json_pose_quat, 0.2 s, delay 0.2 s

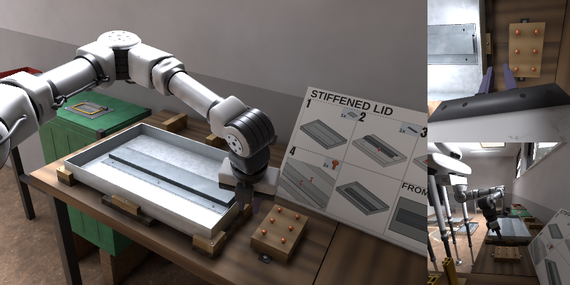R 665 -211 86, 32 14 -94, 42 -91 1, 21. Base. Camera 188 -538 540, 65 60 -47, 70 -72 5
{"arm": {"position": [0.665, -0.211, 0.086], "rotation": [0.035, -0.962, -0.211, -0.172], "gripper": 0.021}, "base": [0.000, 0.000, 0.000]}

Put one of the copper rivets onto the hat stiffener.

{"arm": {"position": [0.663, -0.255, 0.064], "rotation": [0.017, -0.977, -0.111, -0.179]}}
